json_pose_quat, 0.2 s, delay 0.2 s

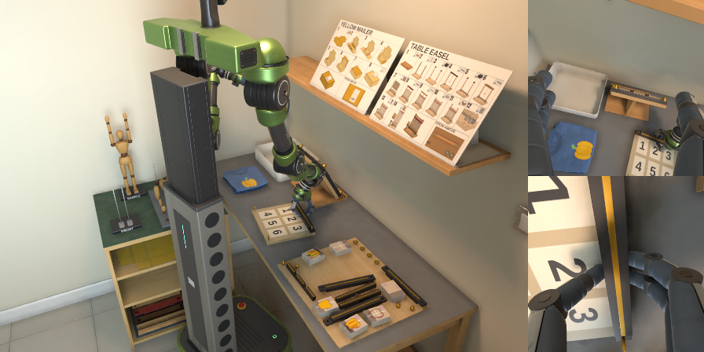R 446 -21 36, 6 0 -100, 91 -41 5, 20, tips 0 -18 144, 12 18 147, -12 19 147. L 474 324 580, 82 -18 -55, -14 -98 11, 126, tips 0 75 145, 12 -74 147, -12 -74 147. Base. Camera -790 -1274 1268, 54 67 -50, 77 -64 -3
{"right": {"position": [0.446, -0.021, 0.036], "rotation": [0.015, 0.838, 0.545, 0.023], "gripper": 0.020, "thumb": [0.000, -0.018, 0.144], "index": [0.012, 0.018, 0.147], "middle": [-0.012, 0.019, 0.147]}, "left": {"position": [0.474, 0.324, 0.580], "rotation": [0.083, 0.880, -0.038, 0.467], "gripper": 0.126, "thumb": [0.000, 0.075, 0.145], "index": [0.012, -0.074, 0.147], "middle": [-0.012, -0.074, 0.147]}, "base": [0.000, 0.000, 0.000]}

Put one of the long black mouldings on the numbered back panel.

{"right": {"position": [0.447, -0.021, 0.033], "rotation": [0.015, 0.839, 0.544, 0.024], "gripper": 0.017, "thumb": [0.000, -0.019, 0.145], "index": [0.012, 0.019, 0.147]}, "left": {"rotation": [0.082, 0.879, -0.038, 0.467]}}
